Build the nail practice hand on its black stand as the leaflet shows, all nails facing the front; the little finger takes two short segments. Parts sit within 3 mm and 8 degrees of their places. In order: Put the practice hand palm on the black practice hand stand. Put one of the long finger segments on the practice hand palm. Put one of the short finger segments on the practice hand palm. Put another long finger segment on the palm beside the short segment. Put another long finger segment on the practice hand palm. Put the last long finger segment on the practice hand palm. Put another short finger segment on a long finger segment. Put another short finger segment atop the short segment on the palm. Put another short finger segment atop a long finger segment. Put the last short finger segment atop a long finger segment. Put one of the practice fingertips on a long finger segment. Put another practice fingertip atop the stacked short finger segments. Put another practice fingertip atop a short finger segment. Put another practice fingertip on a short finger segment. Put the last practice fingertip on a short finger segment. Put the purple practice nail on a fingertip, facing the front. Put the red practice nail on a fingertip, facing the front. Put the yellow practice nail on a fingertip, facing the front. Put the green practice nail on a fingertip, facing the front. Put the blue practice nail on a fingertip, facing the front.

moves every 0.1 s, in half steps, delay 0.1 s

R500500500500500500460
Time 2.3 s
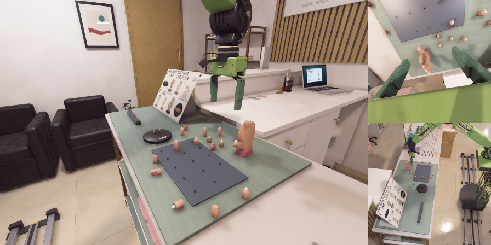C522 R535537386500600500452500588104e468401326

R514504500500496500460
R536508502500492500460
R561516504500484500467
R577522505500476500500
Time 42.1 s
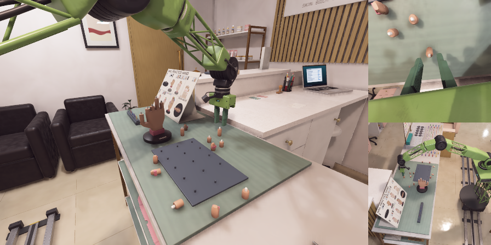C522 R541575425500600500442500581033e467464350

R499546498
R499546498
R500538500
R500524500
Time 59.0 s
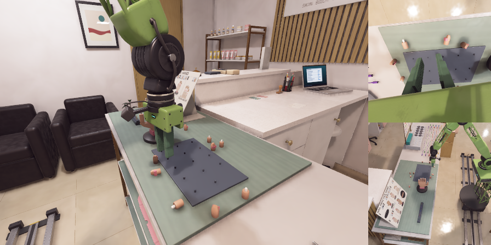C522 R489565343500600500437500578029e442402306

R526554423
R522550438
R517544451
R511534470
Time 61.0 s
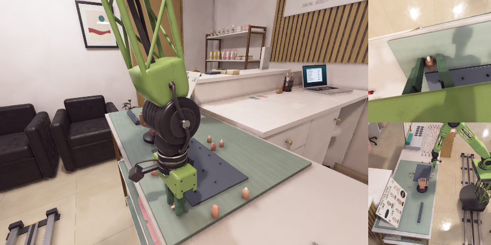C522 R494588327500600500445500583026e461416306

hold
hold
hold
hold
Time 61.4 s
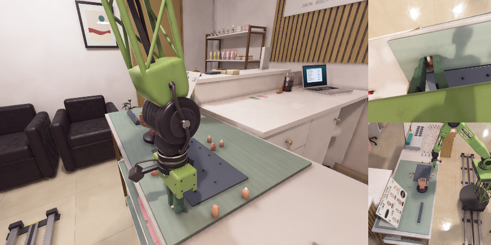C522 R494588327500600500445500583017e461416306

R500476500
R499452506500500503500
R486436529498506511500
R477438558494510523500
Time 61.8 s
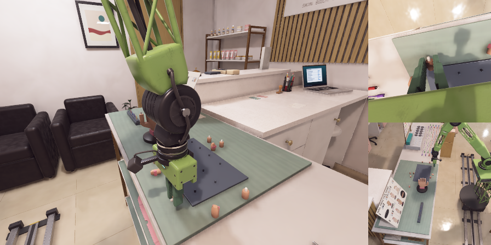C522 R493579330497600500447498585016e456411304

R469440578494514533500
R466444587494516541500
R464448591495518545500
R462450592494520548500
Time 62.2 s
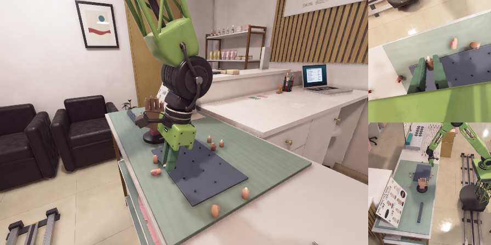C522 R486567348469595497458490590016e453412310

R461446591492522552500
R462446595492522555500
R463446597493524556500
R462444595494524558500
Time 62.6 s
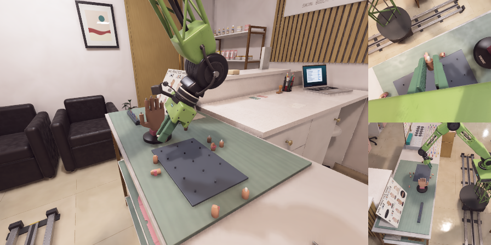C522 R478555368436577500479483596016e457421319

R465442596493524559500
R466440597491524557500
R468440598493524556500
R470440597495524555500
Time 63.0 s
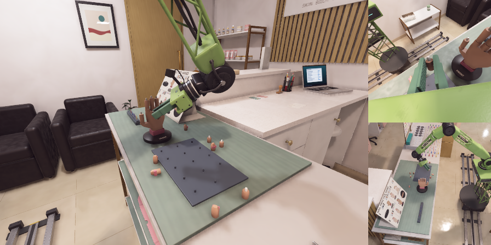C522 R471542388412546509503485599016e463433328

R473442597492522552500
R473440597493520549500
R475446596495518542500
R480454590495516535500
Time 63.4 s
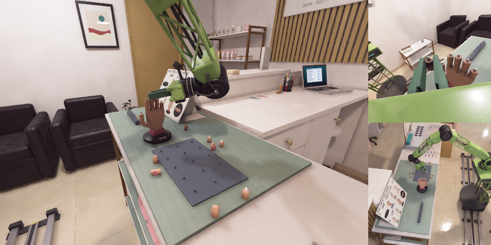C522 R465529409403515521520494598016e463443337

R482466579495514528500
R484480565497510520500
R491498543498506511500
R494510526
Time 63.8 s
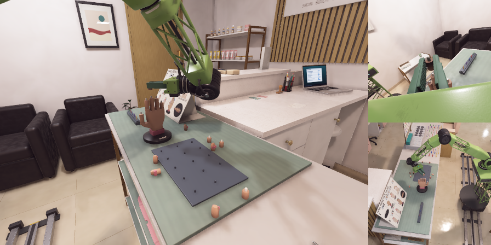C522 R462524423404501527527500596016e462448344

R498508511501502502500
hold
R500502500
hold
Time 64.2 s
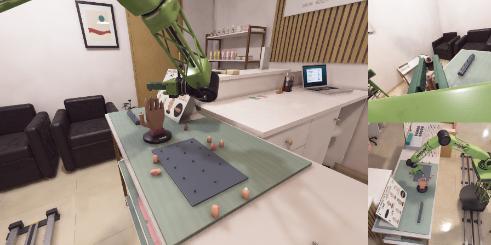C522 R462525424404500528528500596016e462449345

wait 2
R500502500
R500506500
R500510500
R500510500
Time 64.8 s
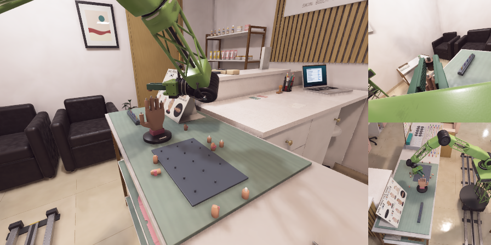C522 R462526424404500528528500596016e462449345

R500510500
R500512500
R500512500
R500510500
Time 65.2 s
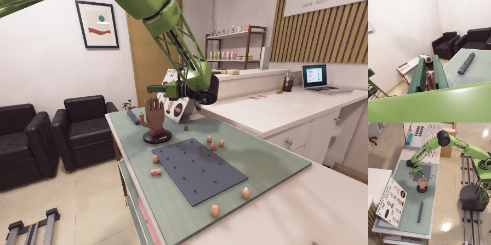C522 R462528424404500528528500596016e462451346

R500510500
R502512499
R502510499
R500510500
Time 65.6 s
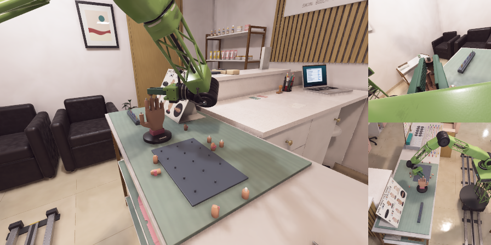C522 R462531424404500528528500596016e463453346

R498510501
R500510500
R500508500
R500504500
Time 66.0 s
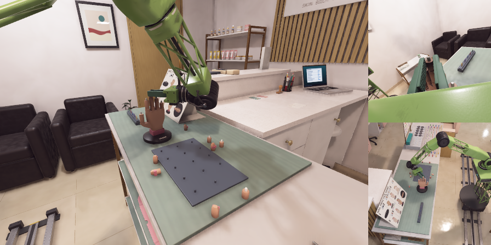C522 R462533424404500528528500596016e463454347

hold
hold
R500500500
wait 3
R500500500500500500510
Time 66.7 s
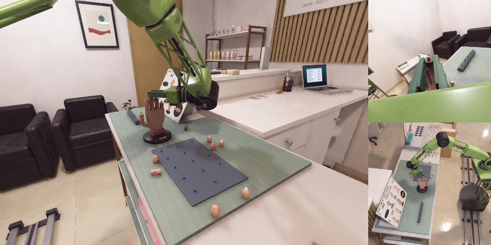C522 R462533424404500528528500596016e464454347

hold
hold
hold
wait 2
R503480498
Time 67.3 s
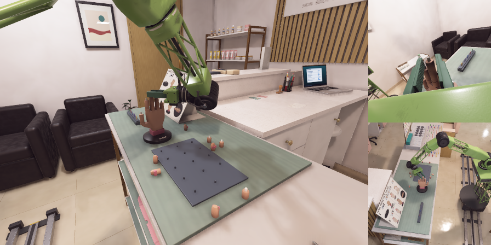C522 R462533424404500528528500596027e464454347

R511462495501498494506
R538468485503490480500
R569492476506484467500
R586528469508480455500
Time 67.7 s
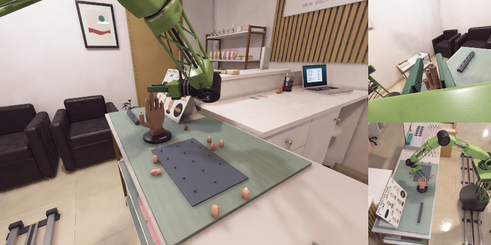C522 R465527423403506525524497597033e463451344

R586552466509478447500
R589568467509474440500
R590572468511472436500
R590570468512470433500
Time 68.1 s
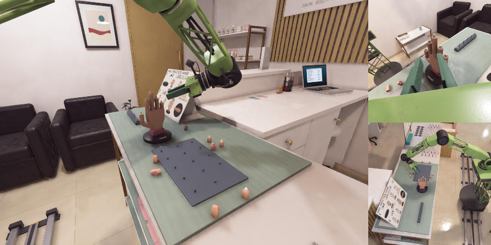C522 R487539415412546509501484599033e469453341

R593572469512470430500
R595568472512470430500
R597566471511470432500
R601566473512470433500
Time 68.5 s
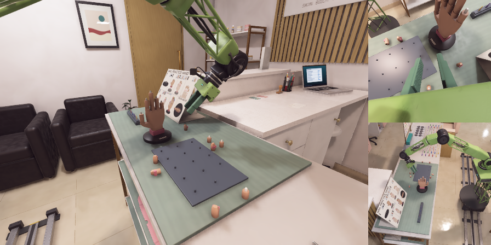C522 R505552409438579499475481595033e467450340

R599564474511472436500
R594558478509476443500
R584558480507480451500
R567554485506484464500
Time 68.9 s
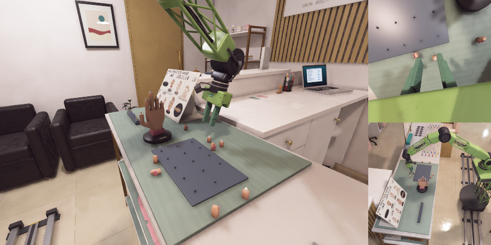C522 R526566403479598497450492586033e466445338

R548544488506488474500
R530536494503494483500
R512528496
R503516498
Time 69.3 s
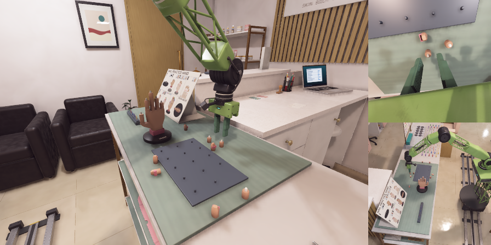C522 R537576401500600500442500581033e467447337

hold
hold
hold
R502514499
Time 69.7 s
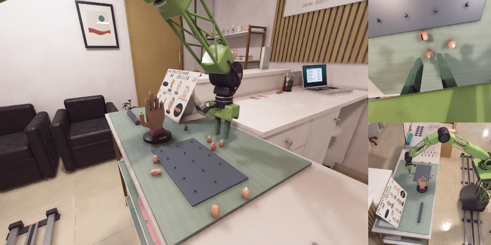C522 R538577400500600500442500581033e467447337

R502528499
R503538500
R500536500
R500530500
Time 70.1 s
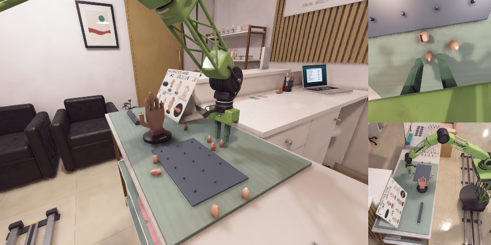C522 R538582400500600500442500581033e469450338

R500522500
R500510500
hold
R500500500500500500467
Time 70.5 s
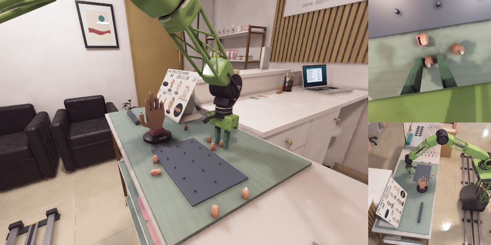C522 R538587400500600500442500581033e470453339

hold
hold
hold
hold
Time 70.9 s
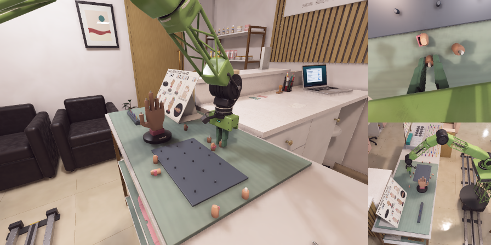C522 R538587400500600500442500581017e470453339

hold
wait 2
R500478500
R496454501
R475436510
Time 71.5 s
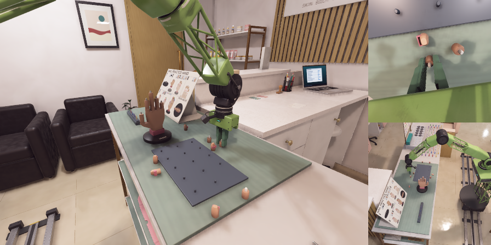C522 R538586400500600500442500581016e469452339

R454434522
R439434531
R428438533
R424446534
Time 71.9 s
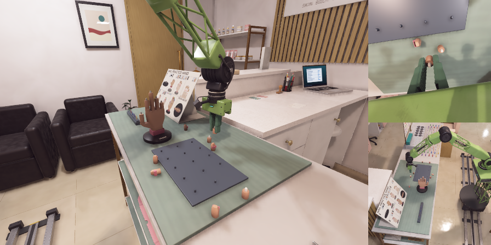C522 R527570405500600500442500581016e458439339

R423446537
R423446537
R423446537
R422446535
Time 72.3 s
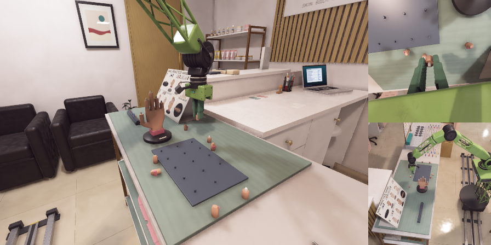C522 R513559412500600500442500581016e449431341

R422446535
R423448537
R425448536
R426452534
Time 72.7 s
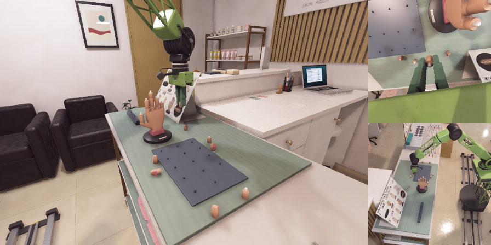C522 R496548420500600500442500581016e436423342

R430456532
R439468528
R451480524
R467496516
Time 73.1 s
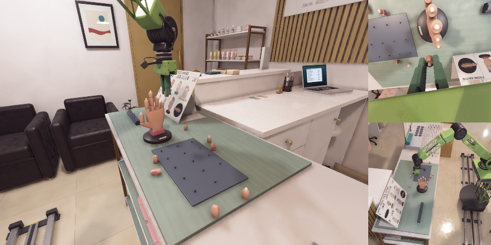C522 R480538428500600500442500581016e425417344

R480508509
R491508504
hold
R500500500
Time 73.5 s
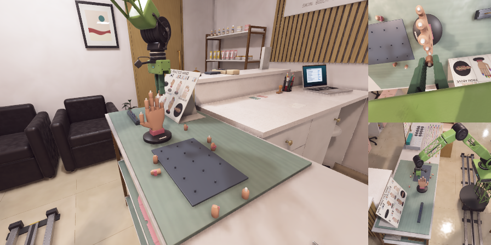C522 R476539430500600500442500581016e423417345

hold
hold
R500504500
R500508500
R500512500
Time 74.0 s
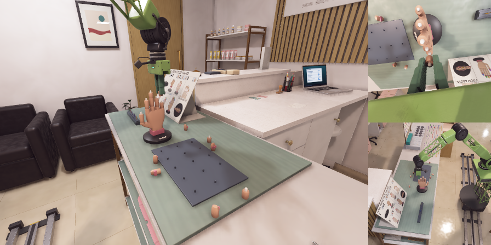C522 R476540430500600500442500581016e423418345

R500510500
R500510500
R500510500
R500510500
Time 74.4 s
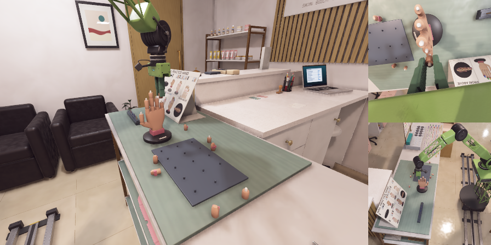C522 R476542430500600500442500581016e424419346

R501510502
R501510502
R500512500
R499512498
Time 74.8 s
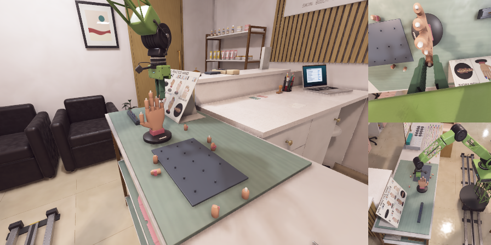C522 R476544430500600500442500581016e424420347

R500510500
R500510500
R500510500
hold
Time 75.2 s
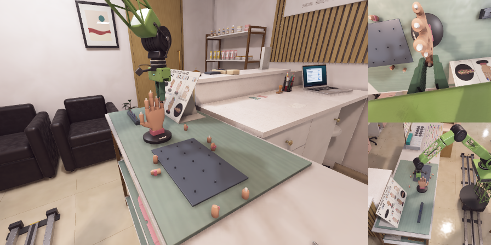C522 R476546430500600500442500581016e425420347

R500502500
hold
hold
R500502500500500500516
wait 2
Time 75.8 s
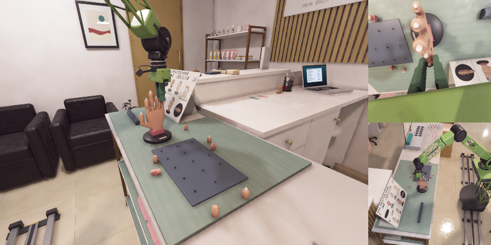C522 R476547430500600500442500581018e425420347

hold
hold
hold
R502476499
R508454497
